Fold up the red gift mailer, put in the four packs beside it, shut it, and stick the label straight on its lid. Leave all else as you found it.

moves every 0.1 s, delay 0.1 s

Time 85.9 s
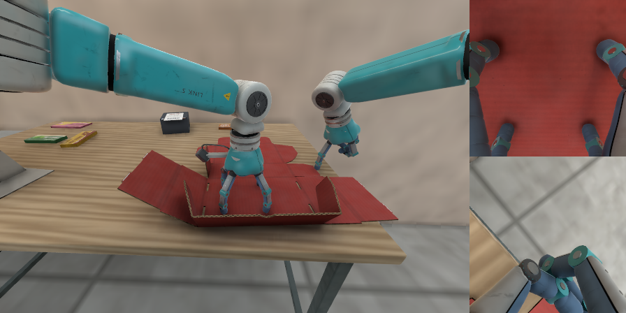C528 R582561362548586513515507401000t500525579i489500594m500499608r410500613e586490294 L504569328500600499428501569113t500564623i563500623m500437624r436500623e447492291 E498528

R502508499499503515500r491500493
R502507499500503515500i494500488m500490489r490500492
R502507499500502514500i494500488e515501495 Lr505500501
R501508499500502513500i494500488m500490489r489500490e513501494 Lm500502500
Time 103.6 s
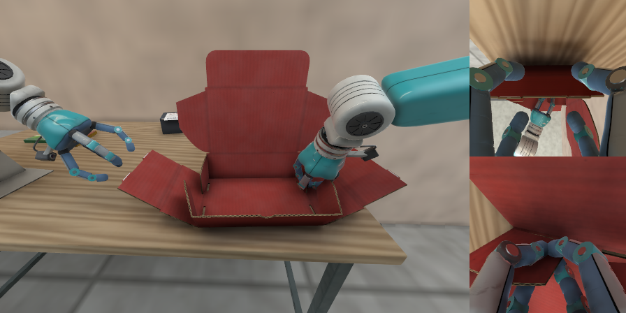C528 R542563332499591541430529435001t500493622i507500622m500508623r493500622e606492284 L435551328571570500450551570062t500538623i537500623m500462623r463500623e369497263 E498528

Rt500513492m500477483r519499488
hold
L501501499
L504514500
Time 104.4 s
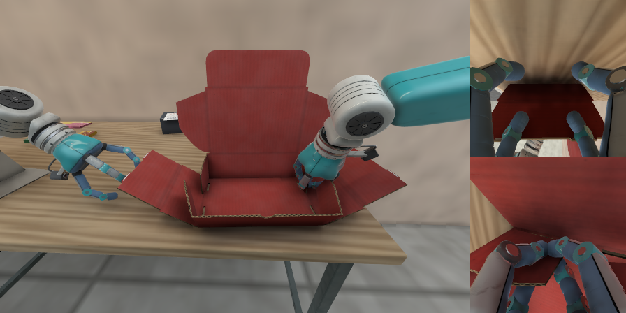C528 R542563332499591541430529435001t500493622i507500622m500507623r493500622e606492284 L441558328571570500450551570062t500538623i537500623m500462623r463500623e373501266 E498528

L532485500
L531483500
L532483500
L533485501
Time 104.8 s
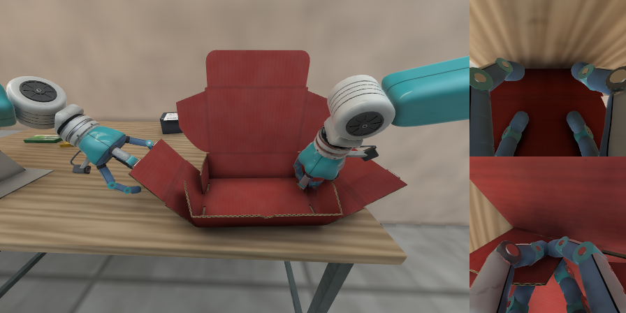C528 R542563333499591541430529435001t500493622i508500622m500507623r493500622e606492284 L455553328571570501450551570062t500538623i537500623m500462623r463500623e377499271 E498528

Ri478499484r519499489 L533487501
L534490500
L533493500
L528499500500500502500
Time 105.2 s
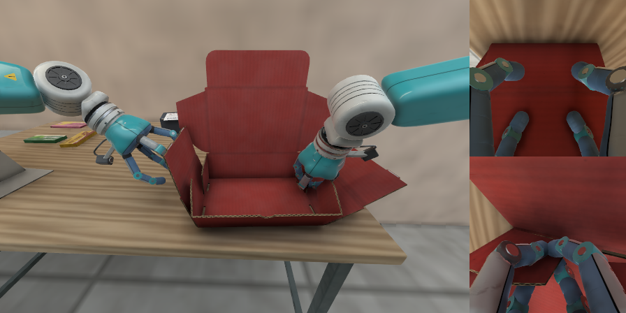C528 R542563333499591541430529435001t500493622i507500622m500507623r493500622e606492284 L469548328571570501450551570062t500538623i537500623m500463623r463500623e384498276 E498528

L522506501500500505500
L519509501500500507500
L518509500500500506500r499500500
R501504499499500500500 L512507499500500504500m500499501
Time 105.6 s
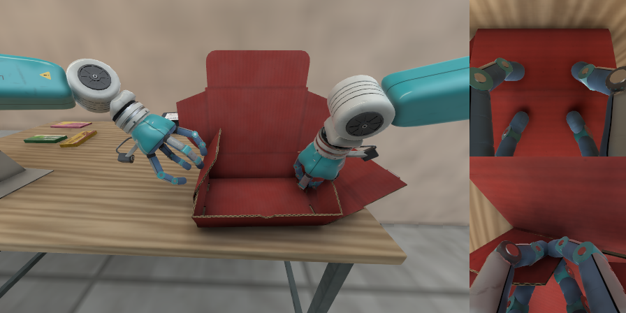C528 R542563333499591541430529435001t500493622i507500622m500507623r493500623e606492285 L478550329566575500447547570062t500538623i537500623m500463622r463500623e391497281 E498528

hold
hold
L505503500499500508500m500498502
L508504500499500515500r498500501
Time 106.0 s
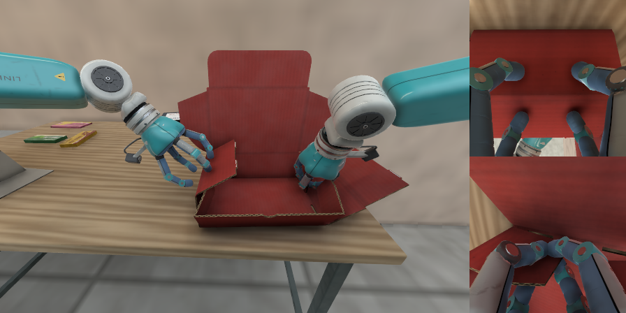C528 R542563333499591541430529435001t500493622i507500622m500508623r493500623e606492284 L480551329564577500445546570062t500538623i537500623m500463622r463500623e393495283 E498528

L509503501499500517500
L507503501500500516500
L504503500500499511500m500497502r498500501
Lr497500501
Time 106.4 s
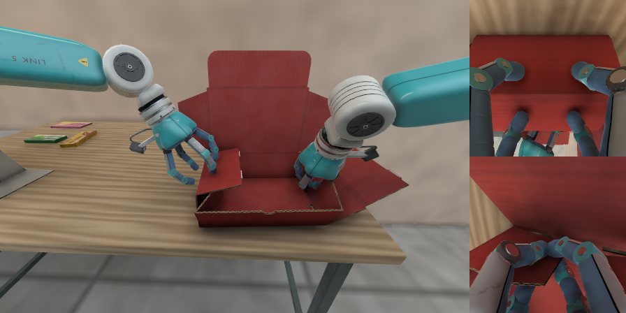C528 R542563333499591542430529435001t500493622i507500622m500508623r493500623e606492284 L482551329546589500437533571062t500538623i537500623m500463623r463500623e400489288 E498528

L502505499500500502500
hold
Rt500510494i483499488m500482487r514499492
Rt500503499i494500497m500493497r505500498 Lr497500500
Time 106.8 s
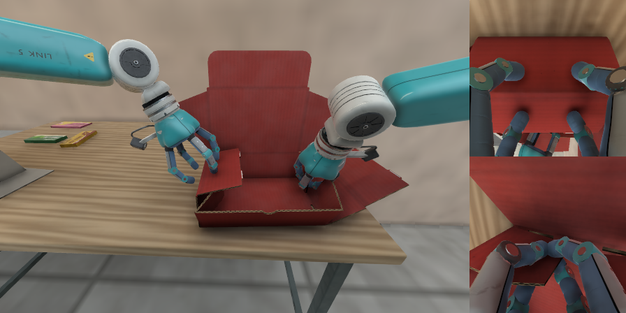C528 R542563333499591542430529435001t500493622i507500622m500508623r493500623e606492284 L482551329545589500437532570062t500538623i537500623m500463623r463500623e400488289 E498528

Rt500499500i501500500m500501500r499500500 Lm500496501
Rt500498500i502500500m500502500r498500500
Rt500497500i503500500m500503500r497500500 Lr499500500
Rt500496500i504500500m500504500r496500500 Lm500496502r501500500
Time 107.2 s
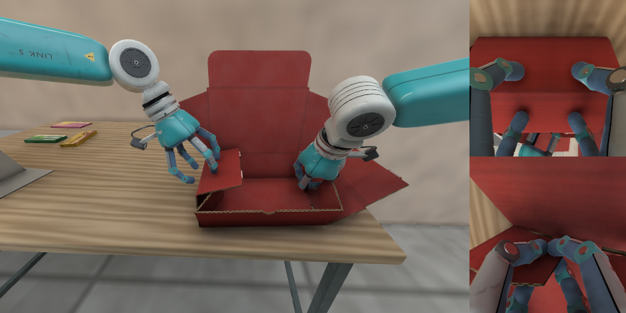C528 R542564332499591541430529435006t500490623i509500623m500510623r490500623e606493284 L482551329545589499437532570062t500538623i537500623m500463623r461500623e400488289 E498528

Rt500487500i513500500m500514500r487500500 L501505499m500496502
Rt500481500i520500500m500520499r484500500
Rt500487500i514500500m500514499 Lr502500500
Rt500495500m500507500
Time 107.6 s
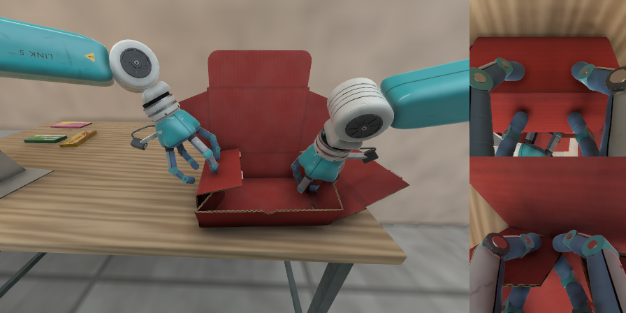C528 R542565332499592540430528434034t500475623i522500623m500523623r479500623e606493284 L482551329545589500437532570063t500538623i537500623m500462623r461500623e400488289 E498528

hold
Ri500500501 Lr502500500
hold
hold
R500496499 Lr503500500
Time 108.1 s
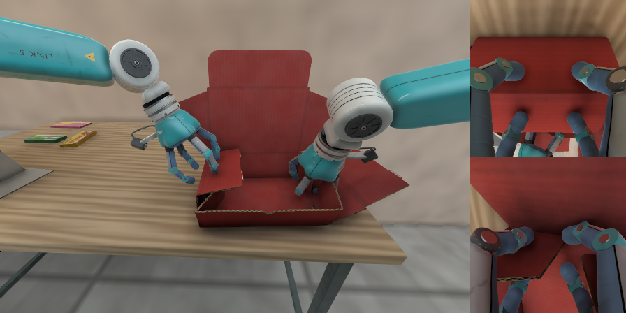C528 R542565332499592540430528434040t500473623i527500623m500527623r473500623e606493284 L482551329545589500437532570063t500538623i537500623m500462623r461500623e400488289 E498528

R501482495e504488501
R502467492e508479501 Lr502500500
R502459489 Lm500499501
R499460487 Lm500500501
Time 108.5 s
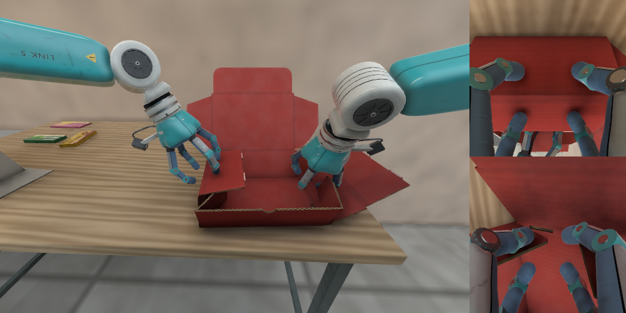C528 R542555330499591540430528434040t500474623i527500623m500527623r473500623e609485284 L482551329545589500436532570065t500538623i537500623m500459624r462500623e400488288 E498528

R490469482496500500500 Lm500501500
R479480475491500500500 Lm500502500
R468489471487500500500
R463496469485500499500 Lm500503500r500500501
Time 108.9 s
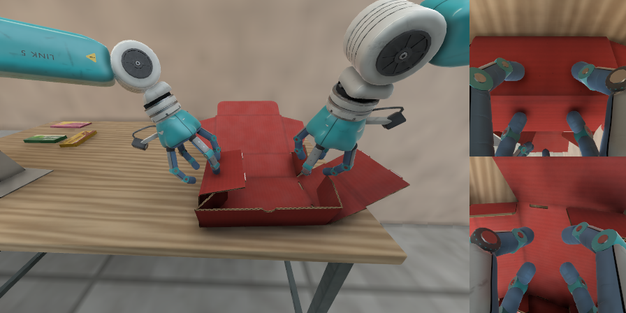C528 R536544321499595533430523432040t500474623i527500623m500527623r473500623e604481288 L482551329545589500436532570065t500538623i537500623m500459624r463500623e400488289 E498528

R462499469485500499500 Lr499500500
R462500468485500500500 Lm500504500
R462500468485500500500
R465500471486500500500 Lm500505499
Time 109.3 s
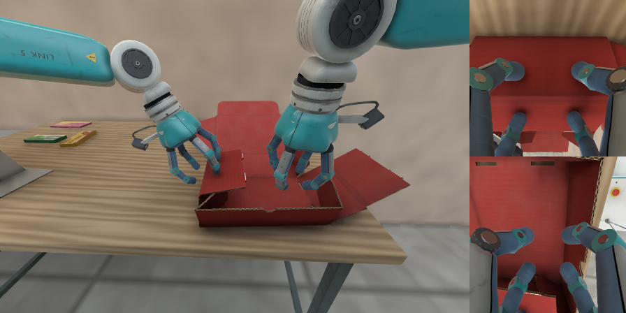C528 R520544307500599511430507429040t500474623i527500623m500527623r473500623e589484294 L482551329545589500436532570065t500538623i537500623m500459624r462500623e400488288 E498528

R478500482491500500500 Lm500505499
R493499493 Lm500506499
hold
Lm500506499
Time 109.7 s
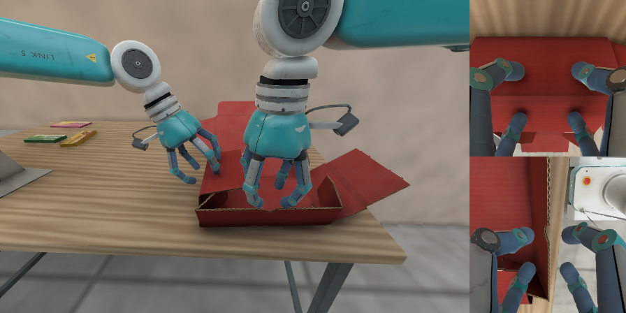C528 R512544301500600500430500429040t500474623i527500623m500527623r473500623e584485295 L482551329545589500436532570064t500538623i537500623m500460623r462500623e400488289 E498528

Lm500506499r501500500
Lm500507499
R500499499
hold
Lm500507500
R500499499
hold
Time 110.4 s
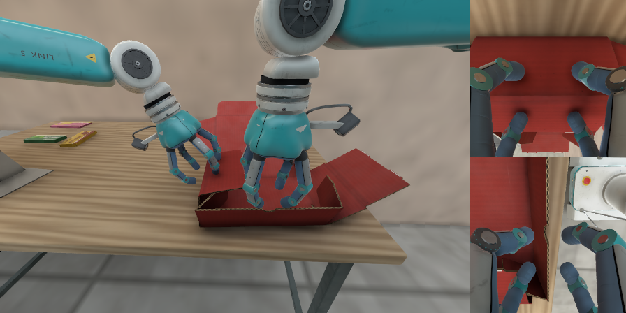C528 R512544301500600500430500429040t500474623i527500623m500527623r473500623e584485295 L482551329545589500436532570063t500538623i537500623m500462623r462500623e400488289 E498528

hold
R512495515
R524492531 Lm500507500
R530491538
R530491537
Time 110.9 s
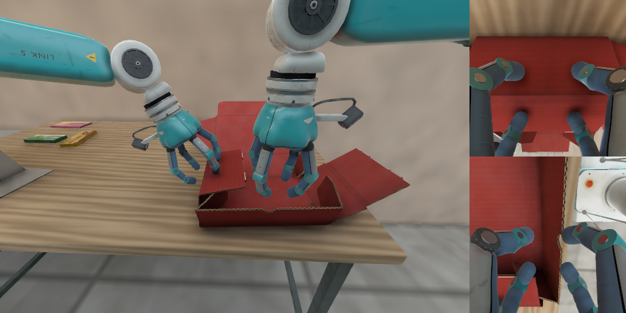C528 R519542309500600500430500429040t500474623i527500623m500527623r473500623e590483293 L482551329545589500436532570063t500538623i537500623m500462623r462500623e400488289 E498528

R529493537503500500500
R528496538508500500500
R528499539512500500500
R527501539515500500500e517496493
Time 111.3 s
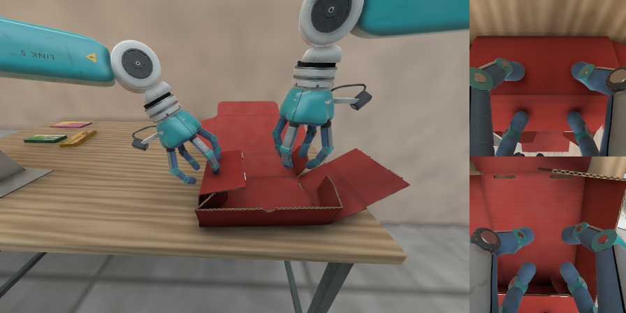C528 R531541326500600507430505429040t500474623i527500623m500527623r473500623e598481291 L482551329545589500436532570062t500538623i537500623m500462623r462500623e400488289 E498528

R526502538517500500500e518496492
R524502535517500500500
R515501522510500500500
R506499508504500500500 Lm500507499
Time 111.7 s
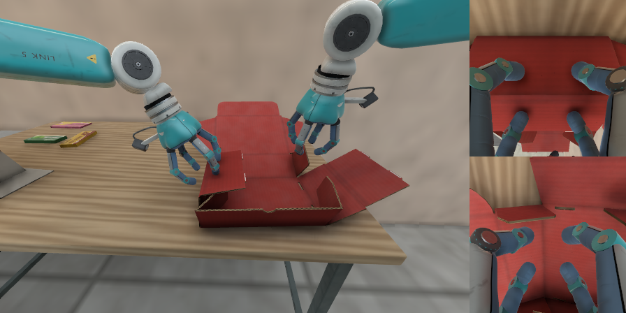C528 R542542342500596529430521432040t500474623i527500623m500527623r473500623e603480288 L482551329545589500436532570062t500538623i537500623m500462623r462500623e400489289 E498528

hold
hold
hold
Lr499500500
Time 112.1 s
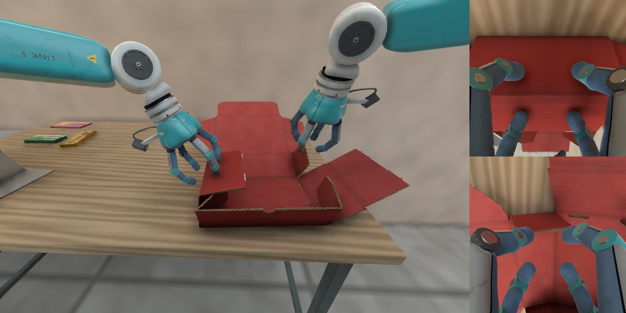C528 R543542342500595531430522432040t500474623i527500623m500527623r473500623e604480288 L483551329545589500436532570062t500538623i537500623m500462623r462500623e400489289 E498528

R499499499
hold
R499499499 Lm500506499
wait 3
R501511504t500505500i494500500m500495500r505500500 Lm500506500r501500500
R501523507
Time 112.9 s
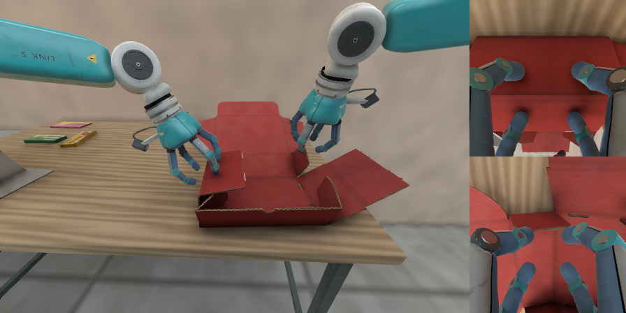C528 R542542343500595531430522432040t500474623i526500623m500527623r473500623e603481288 L483551329545589500436532570062t500538623i537500623m500462623r462500623e400489289 E498528

R502528508t500505500i494500500m500495500r505500500
R501525509t500505500i494500500m500495500r505500500
R501515505t500505500i494500500m500495500r505500500
R500504501t500505500i494500499m500495500r505500500
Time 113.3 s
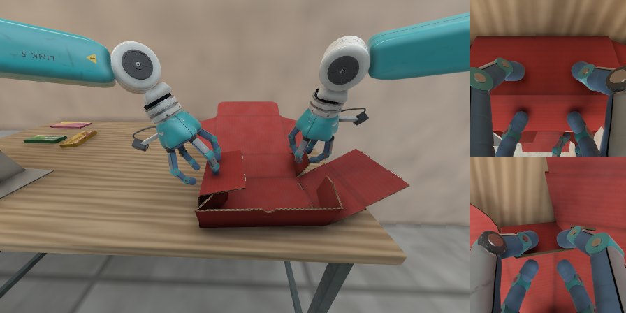C528 R543554346500595531430522432027t500480623i519500624m500521623r479500623e601487289 L482551329545589500436532570062t500538623i537500623m500462623r462500623e400489288 E498528

Rt500505500i494500499m500495500r505500500
Rt500505500i494500500m500495500r505500500 Lr500500501
Rt500505500i495500500m500495500r505500500
Rt500505500i495500500m500495500r505500500
